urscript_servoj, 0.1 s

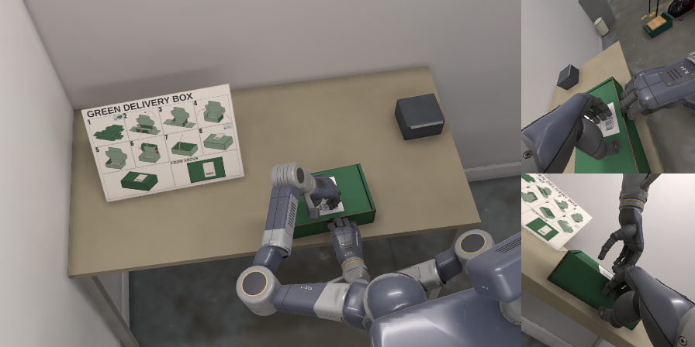R joints -46 60 -96 44 -10 -82 115, 451 288 845, 66 11 -74, 73 12 67, 23, tips 15 28 125, 21 66 126, 4 67 125, -12 65 122, -28 68 110. L joints 67 75 -85 79 100 -73 -60, 497 323 910, -1 10 -100, -40 91 9, 46, tips 15 -16 124, 21 -77 125, 4 -77 125, -12 -77 122, -28 -79 109. Torso joints 576. Base. Camera -417 431 2539, 54 3 -84, -2 -100 -5
servoj([-0.8015, 1.0439, -1.6835, 0.7598, -0.1742, -1.4230, 2.0003]) # right
rq_move(193) # right
set_thumb([0.015, 0.028, 0.125]) # right
set_index([0.021, 0.066, 0.126]) # right
set_middle([0.004, 0.067, 0.125]) # right
set_ring([-0.012, 0.065, 0.122]) # right
set_little([-0.028, 0.068, 0.110]) # right
servoj([1.1721, 1.3029, -1.4860, 1.3714, 1.7455, -1.2714, -1.0495]) # left
rq_move(134) # left
set_thumb([0.015, -0.016, 0.124]) # left
set_index([0.021, -0.077, 0.125]) # left
set_middle([0.004, -0.077, 0.125]) # left
set_ring([-0.012, -0.077, 0.122]) # left
set_little([-0.028, -0.079, 0.109]) # left
set_torso([0.576])
set_base([0.000, 0.000, 0.0000])

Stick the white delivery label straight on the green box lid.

servoj([-0.8014, 1.0436, -1.6833, 0.7589, -0.1738, -1.4216, 2.0003]) # right
rq_move(192) # right
set_thumb([0.015, 0.027, 0.125]) # right
set_middle([0.004, 0.067, 0.126]) # right
servoj([1.1594, 1.2825, -1.4926, 1.3430, 1.7291, -1.2534, -1.0538]) # left
rq_move(133) # left
set_thumb([0.015, -0.017, 0.124]) # left
set_middle([0.004, -0.078, 0.125]) # left
set_ring([-0.012, -0.078, 0.122]) # left
set_little([-0.028, -0.080, 0.109]) # left
set_base([0.000, 0.000, -0.0004])
